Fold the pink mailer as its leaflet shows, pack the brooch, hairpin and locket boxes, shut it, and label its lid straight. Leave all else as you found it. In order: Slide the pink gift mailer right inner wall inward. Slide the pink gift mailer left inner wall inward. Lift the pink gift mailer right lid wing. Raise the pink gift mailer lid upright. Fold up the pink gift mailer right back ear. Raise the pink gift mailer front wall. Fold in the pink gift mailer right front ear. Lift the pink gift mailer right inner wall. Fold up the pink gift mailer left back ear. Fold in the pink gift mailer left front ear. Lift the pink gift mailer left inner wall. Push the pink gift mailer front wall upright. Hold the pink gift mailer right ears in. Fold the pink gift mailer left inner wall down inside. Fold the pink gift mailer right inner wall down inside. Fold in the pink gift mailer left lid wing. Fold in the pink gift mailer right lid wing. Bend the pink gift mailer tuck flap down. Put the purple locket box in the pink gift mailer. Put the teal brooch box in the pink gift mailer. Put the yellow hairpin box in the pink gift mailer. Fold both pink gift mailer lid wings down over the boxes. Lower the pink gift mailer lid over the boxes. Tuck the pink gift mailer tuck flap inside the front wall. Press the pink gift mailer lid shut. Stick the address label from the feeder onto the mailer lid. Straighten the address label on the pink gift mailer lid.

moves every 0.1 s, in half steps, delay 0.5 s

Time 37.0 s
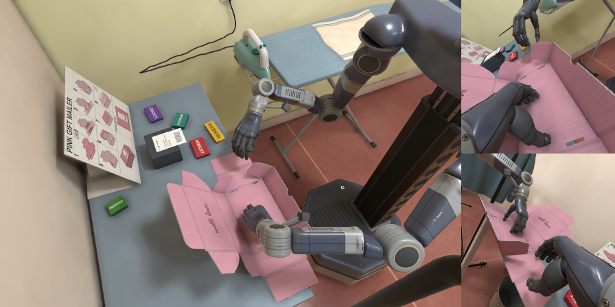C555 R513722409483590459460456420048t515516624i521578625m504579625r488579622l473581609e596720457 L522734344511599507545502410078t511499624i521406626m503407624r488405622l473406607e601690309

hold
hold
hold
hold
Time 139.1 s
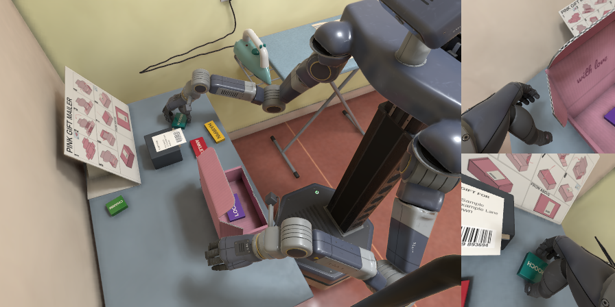C555 R443734460500600500402500520067t515506624i521588625m504588625r487589622l473591609e542711463 L494703314480597515598518512075t514498625i521408625m504408625r487408622l473410609e594699289

Rm500488500r500488500
Rt500504500i500499500m500499500r500495500l500497500
R502500501t501507500i500499500m500502500l500500501
Rt501512499i499497500m500501500r500499500
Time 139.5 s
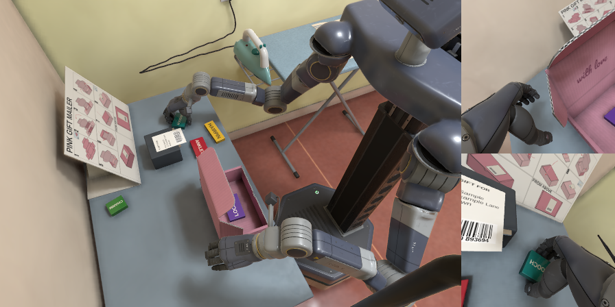C555 R444735460500600500402500520067t515506624i521588625m504588625r487589622l473590609e542711463 L494703314480597515598518512075t514498625i521408625m504408625r487408622l473410609e594699289

Rt500511499l500499500
Rt500512498i500492499m500496499l500497499
hold
Rl500498500
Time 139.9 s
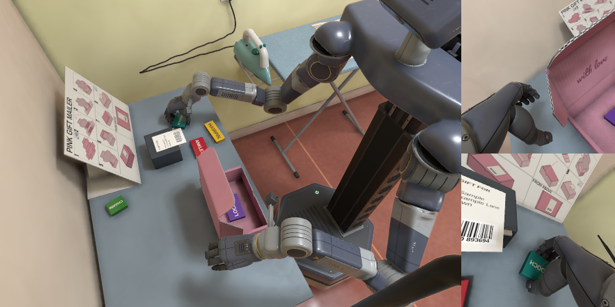C555 R444735460500600500402500520053t515512625i521580626m504581625r487579622l473580609e542711463 L494703314480597515598518512075t514498625i521408625m504408625r487408622l473410609e594699289

R502498501t499511499
R502490501
R502476501
R502454501
R503444499
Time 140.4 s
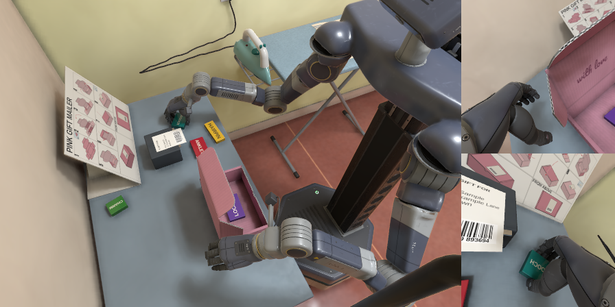C555 R443735460500600500402500520051t516515624i521580625m504580625r487580622l473577609e542711463 L494703314480597515598518512075t514498625i521408625m504408625r487408622l473410609e594699289

R503460499
hold
hold
R502498501
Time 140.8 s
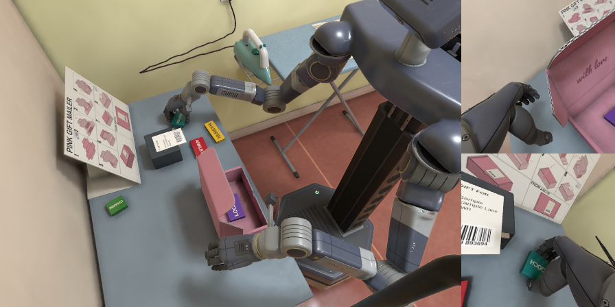C555 R444732460500600500402500520051t515514624i521580625m504580625r487580622l473577609e542711463 L494703314480597515598518512075t514498625i521408625m504408625r487408622l473410609e594699289

hold
hold
hold
R502498501
hold
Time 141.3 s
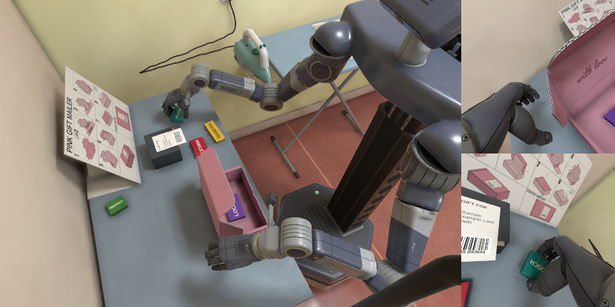C555 R444725460500600500402500520051t515514624i521580625m504580625r487580622l473577609e539709465 L494703314480597515598518512075t514498625i521408625m504408625r487408622l473410609e594699289

hold
R523464480500490500500
R545432456500478500500
R560438441500472500500
R569460434500472500500e516510497
R573480427500472500500e526516491
R575494423499472497500
R575500423499474497500
R577500423500474500500
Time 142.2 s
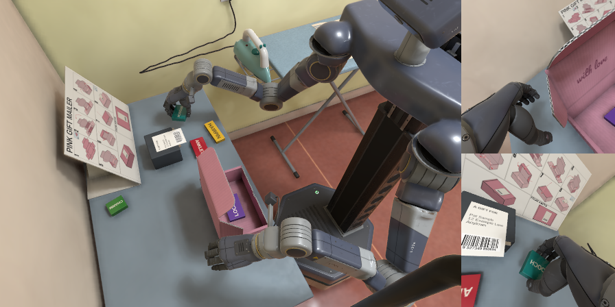C555 R448718456500600500401500512051t515514624i521580625m504580625r487580622l473577609e539709465 L494703314480597515598518511075t514498625i521408625m504408625r487408622l473410609e594699289

R577498423500474500500
R575498423501474498500
R571498422499482497500
R569498421498492499500e515510480
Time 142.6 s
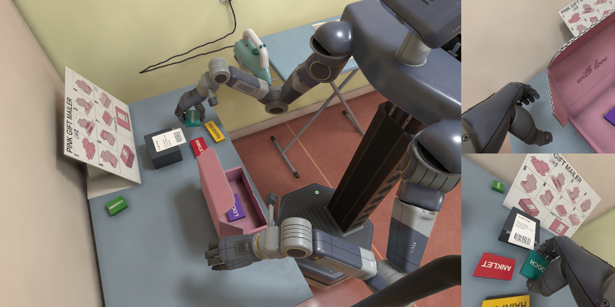C555 R465713438500600500401500488051t515514624i521580625m504580625r487580622l473576609e546714461 L494703314480597515598518511075t514498625i521408625m504408625r487408622l473410609e594699289

R565496420500496500500
R562496417
R555496412
R546498408
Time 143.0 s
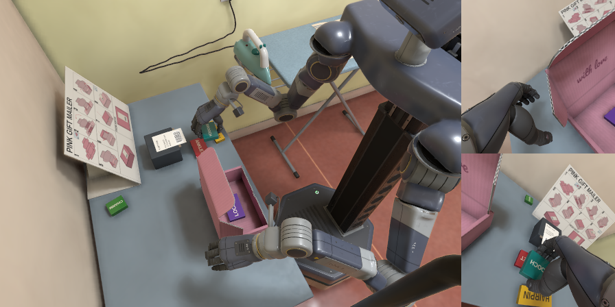C555 R480712423500600501404500471051t515514624i521580625m504580625r487580622l473576609e552717457 L494703314480597515598518512075t514498625i521408625m504408625r487408622l473410609e594699289

R534500404
R525502401
R513504399e434472458
R498506399498500499500e435468452
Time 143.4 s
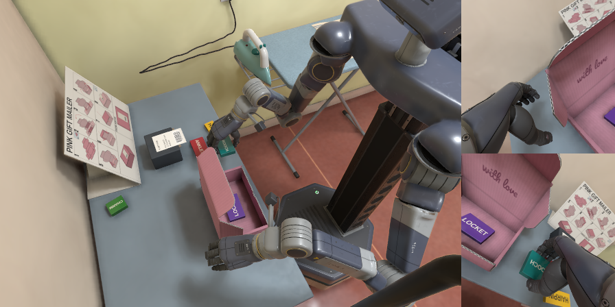C555 R494712405499600500405500467051t515514624i521580625m504580625r487580622l473576609e554719452 L494703314480597515598518512075t514498625i521408625m504408625r487408622l473410609e594699289

R484516405e450472451
R476530415t500512498m500498500r501497499e471480459
R481560446
R490582478
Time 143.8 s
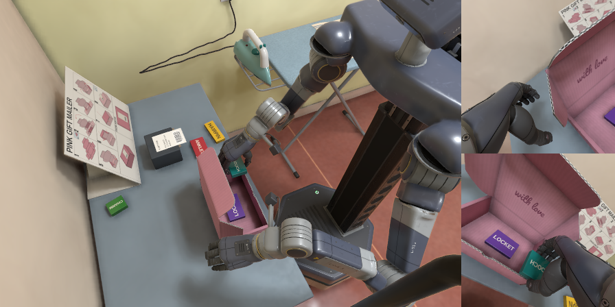C555 R503712383500600501405500467051t515514624i521580625m504580625r487580622l473576609e543716445 L494703313480597515598518512075t514498625i521408625m504408625r487408622l473410609e594699289

R499566497
R501536504t500509499i500495499r500498500
R501514504t500503500i500498500m500499500r500499500
R499504502t500499500i500501500m500501500r500501500l500501500
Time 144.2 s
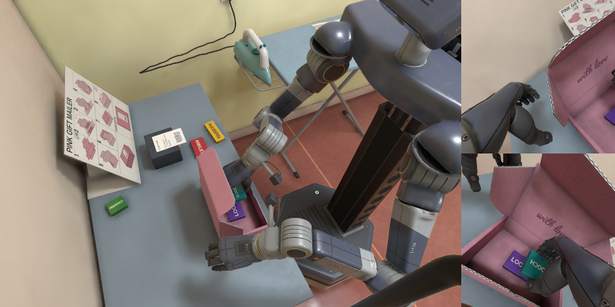C555 R500716362500600501405500468051t515514624i521580625m504580625r487580622l473577609e532710434 L494703313480597515598518512075t514498625i521408625m504408625r487408622l473410609e594699289

Rt500498500i500502500m500502500r500502500l500503500
Rt500497500i500503500m500504500r500504500l500504500
Rt500496500i500504500m500505500r500505500l500505500
Rt500496500i500504500m500503500r500504500l501506500
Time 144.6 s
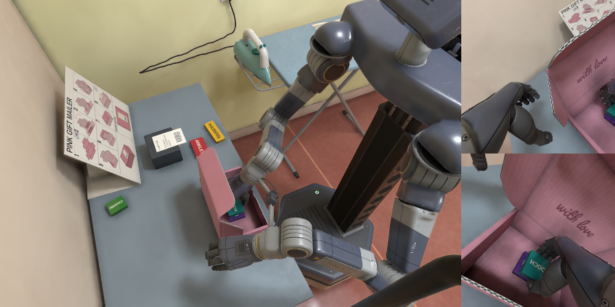C555 R499730359500600500405500467051t515514624i521580625m504580625r488580621l473576609e538714436 L494703314480597515598518512075t514498625i521408625m504408625r487408622l473410609e594699289

hold
Rr500501500
Rl499503500
hold
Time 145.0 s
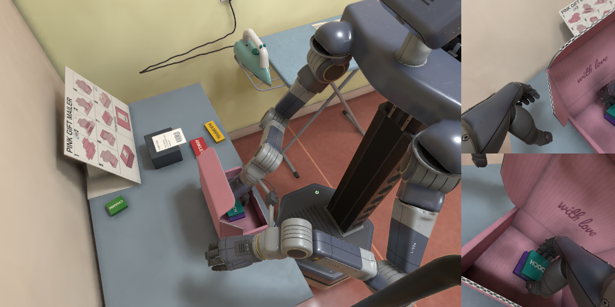C555 R498730359500600500405500467056t515512624i521582625m504582625r487582622l473579609e539714436 L494703313480597515598518512075t514498625i521408625m504408625r487408622l473410609e594699289

hold
hold
R501500503
L501498503
hold
L503498503
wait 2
R501498503 L501498503
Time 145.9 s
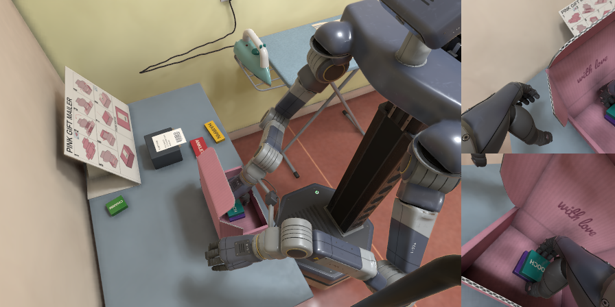C555 R498730359500600500405500467063t515508624i521586625m503585625r487586622l472588609e539714437 L494703313480597515598518512075t514498625i521408625m504408625r487408622l473410609e594699289

R501488503e496488501 L501488503e498488499
R501472503e496470501 L501472503e498472499
R501462503e497460501 L501462503e500462500
R501464503e500460500 L501462503e499462502
R502472501e501470498 L502472501e499472502
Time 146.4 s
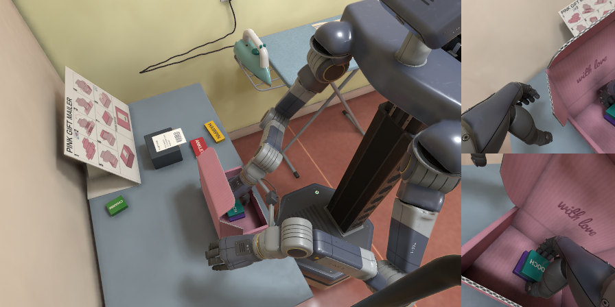C555 R498730359500600500405500467063t515508624i521586625m503585625r487586622l472588609e539714437 L495703314480597515598518512075t514498625i521408625m504408625r487408622l473410609e594699289

hold
hold
hold
L501496503
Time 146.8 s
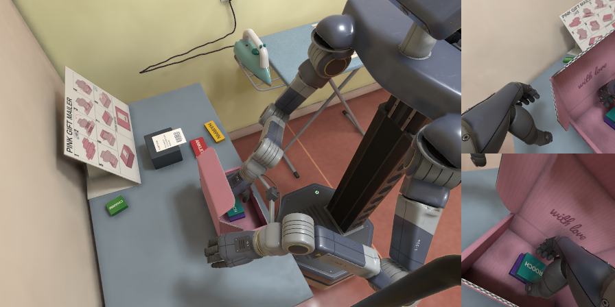C555 R498724359500600500405500468063t515508624i521586625m503585625r487586622l472588609e538709437 L494696314480597515598518511075t514498625i521408625m504408625r487408622l473410609e594694289

hold
R503490505t500505500i500495500m501495500r500496500l500495500
R508456515i499497500m501499500
R513428533t501509500i499495500m500498500r500496500
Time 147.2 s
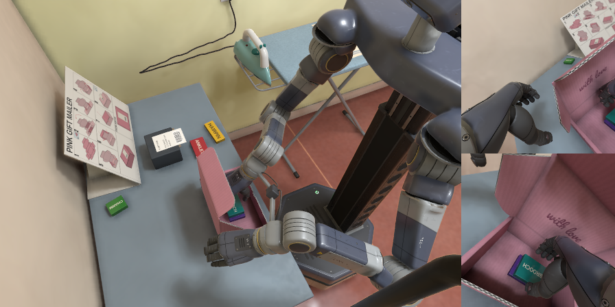C555 R498722359500600500405500467063t515508624i521586625m503585625r487586622l472588609e539705437 L494694314480597515598518512075t514498625i521408625m504408625r487408622l473410609e594690289

R524450564t500501500i500499500
R530484591t500504500i500497500m500497500
R521498605t500498500i501500500m500498500
R504500608e585528542
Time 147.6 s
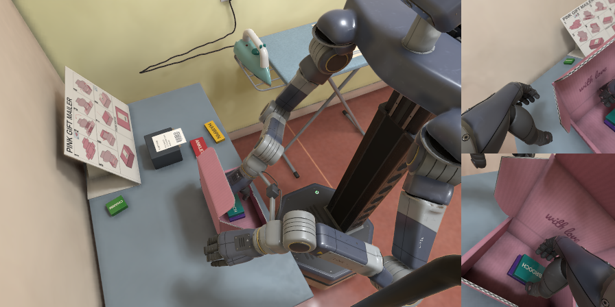C555 R499720360500600500405500468058t515510624i521583625m504583625r487584622l472584610e538705437 L495694314480597515598518512075t514498625i521408625m504408625r487408622l473410609e594690289

R488500605t500498500i500501500e581520528
R478502604
R474504603502498501500
R472504602501494503500
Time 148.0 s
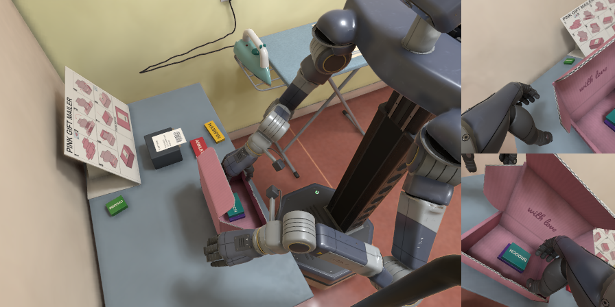C555 R503711378500600499405499468051t515515624i521580625m504581625r487581622l472583609e549709444 L495694314480597515598518511075t514498625i521408625m504408625r487408622l473410609e594690289

R470506602501492504500
R470510602499490504500
R470512602499488504500
R469512604500488506500
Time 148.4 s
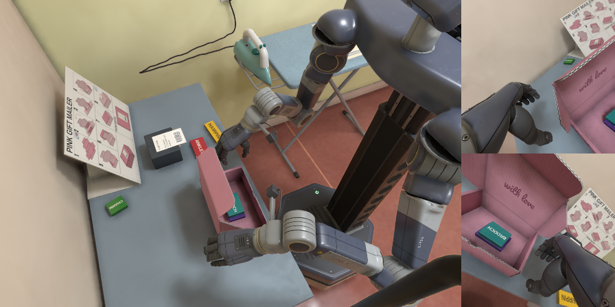C555 R500711398500600499406500467053t515513624i521581625m504581625r487581622l472583609e563713447 L494694314480597515598518512075t514498625i521408625m504408625r487408622l473410609e594690289

R469512604500488506500
R469518593499488502500
R468544563504492495500
R469562532507496490500e488496524
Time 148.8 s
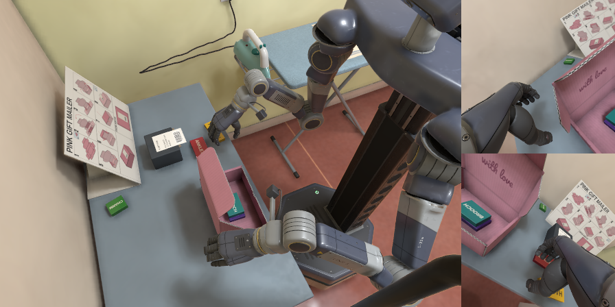C555 R493713421498600498408497461053t515513624i521581625m504581625r487581622l472583609e573714444 L495694314480597515598518512075t514498625i521408625m504408625r487408622l473410609e594690289

R482542511
hold
hold
hold
